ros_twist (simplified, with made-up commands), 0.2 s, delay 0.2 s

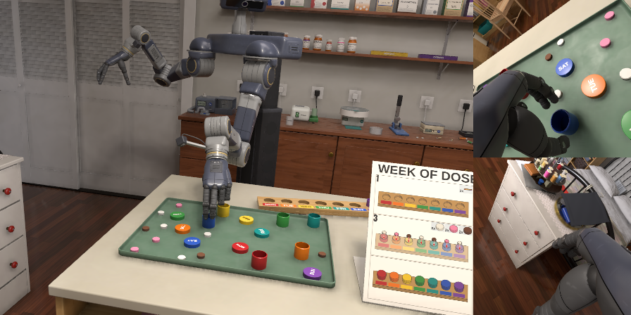R 420 -370 1101, 0 0 -100, 97 -26 0, 96, tips 15 -12 123, 21 106 124, 4 106 125, -13 107 122, -28 104 102. L 466 521 853, 0 0 -100, -52 -86 0, 48, tips 15 -15 124, 23 -78 126, 6 -78 125, -10 -40 66, -22 -39 60. Base. Camera 1013 1368 1290, -57 -77 -27, -81 58 7

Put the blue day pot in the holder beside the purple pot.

right_twist: {linear: {x: 0.000, y: 0.000, z: 0.000}, angular: {x: 0.00, y: 0.00, z: 0.00}}
right_gripper: {position: 0.096}
right_thumb: {thumb_x: 0.000, thumb_y: 0.000, thumb_z: 0.000}
right_index: {index_x: 0.000, index_y: 0.000, index_z: 0.000}
right_middle: {middle_x: 0.000, middle_y: 0.000, middle_z: 0.000}
right_ring: {ring_x: 0.000, ring_y: 0.000, ring_z: 0.000}
right_little: {little_x: 0.000, little_y: 0.000, little_z: 0.000}
left_twist: {linear: {x: 0.002, y: -0.001, z: -0.015}, angular: {x: 0.00, y: 0.00, z: 0.00}}
left_gripper: {position: 0.048}
left_thumb: {thumb_x: 0.000, thumb_y: 0.000, thumb_z: 0.000}
left_index: {index_x: 0.000, index_y: 0.000, index_z: 0.000}
left_middle: {middle_x: 0.000, middle_y: 0.000, middle_z: 0.000}
left_ring: {ring_x: 0.000, ring_y: 0.000, ring_z: 0.000}
left_little: {little_x: 0.000, little_y: 0.000, little_z: 0.000}
cmd_vel: {linear: {x: 0.000, y: 0.000}, angular: {z: 0.00}}
